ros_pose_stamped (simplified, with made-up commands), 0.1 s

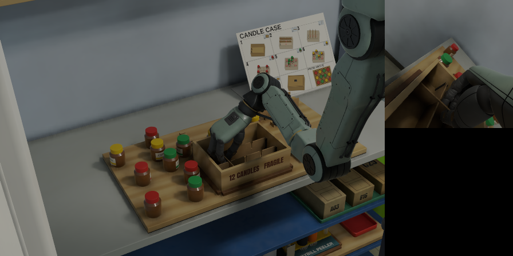R 547 -49 898, 18 0 -98, 25 97 5, 4, tips 19 45 148, 30 68 150, 7 68 149, -13 51 68. Base. Camera -394 895 1860, 64 -55 -54, -68 -74 -5
pose: {position: {x: 0.5472, y: -0.0489, z: 0.8977}, orientation: {x: 0.130, y: 0.987, z: 0.012, w: 0.090}}
gripper: {position: 0.0040}
thumb: {thumb_x: 0.0190, thumb_y: 0.0446, thumb_z: 0.1482}
index: {index_x: 0.0303, index_y: 0.0679, index_z: 0.1497}
middle: {middle_x: 0.0075, middle_y: 0.0676, middle_z: 0.1493}
ring: {ring_x: -0.0134, ring_y: 0.0514, ring_z: 0.0676}
base: {forward: 0.0000, left: 0.0000, turn_left: 0.000}

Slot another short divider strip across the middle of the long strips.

pose: {position: {x: 0.5480, y: -0.0501, z: 0.9256}, orientation: {x: 0.131, y: 0.987, z: 0.011, w: 0.090}}
gripper: {position: 0.0102}
thumb: {thumb_x: 0.0191, thumb_y: 0.0416, thumb_z: 0.1482}
index: {index_x: 0.0303, index_y: 0.0714, index_z: 0.1496}
middle: {middle_x: 0.0074, middle_y: 0.0712, middle_z: 0.1493}
ring: {ring_x: -0.0134, ring_y: 0.0504, ring_z: 0.0716}
base: {forward: 0.0001, left: 0.0000, turn_left: 0.000}
